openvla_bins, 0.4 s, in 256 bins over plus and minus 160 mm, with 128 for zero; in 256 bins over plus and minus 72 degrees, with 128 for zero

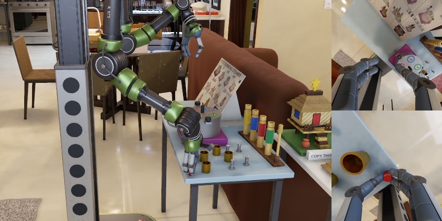R 100 230 1482, -4 95 30, -42 26 -87, 10, tips 0 -15 145, 12 13 146, -12 12 147. L 128 -275 1877, -1 94 34, 76 24 -61, 36, tips 0 27 145, 12 -26 147, -12 -26 147. Base. Camera 1501, 1 -94 -34

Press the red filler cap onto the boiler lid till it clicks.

128 101 136 128 118 125 0 128 128 128 128 127 128 128 127 127 128 128 128 128 128 128 74 128 128 128 128 128 128 128 128 128 128 128 128
